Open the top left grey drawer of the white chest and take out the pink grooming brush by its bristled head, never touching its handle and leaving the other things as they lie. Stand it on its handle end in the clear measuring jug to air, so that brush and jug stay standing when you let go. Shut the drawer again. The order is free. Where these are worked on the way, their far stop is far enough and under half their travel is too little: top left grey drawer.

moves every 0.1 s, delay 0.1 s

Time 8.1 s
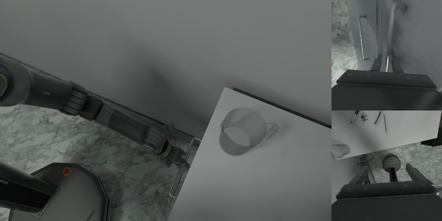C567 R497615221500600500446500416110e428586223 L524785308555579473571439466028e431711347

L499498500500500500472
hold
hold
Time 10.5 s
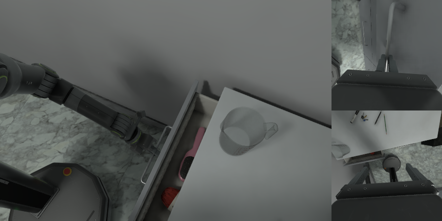C567 R498615221499600500446500416110e428586223 L496785321556578473570438466010e406708361

L458501519
L458501518
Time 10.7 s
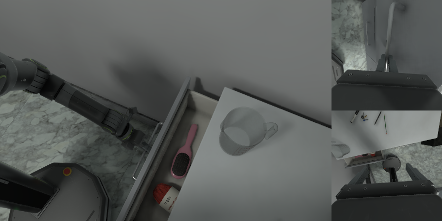C567 R497615221499600500446500416110e428586223 L490785324556578473570437466010e399706364

L458501518
L459501518
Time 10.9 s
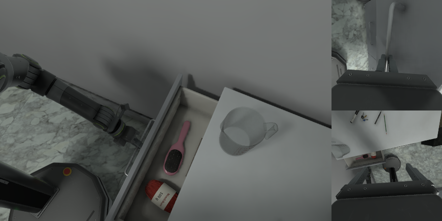C567 R497615221499600500446500416110e428586223 L480785329556578473570437466010e393704367

L462502517
L466502515
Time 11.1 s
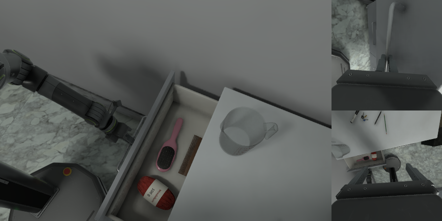C567 R497615221499600500446500416110e428586223 L473785332556578473570437466010e387701369

L471502513
L477502510
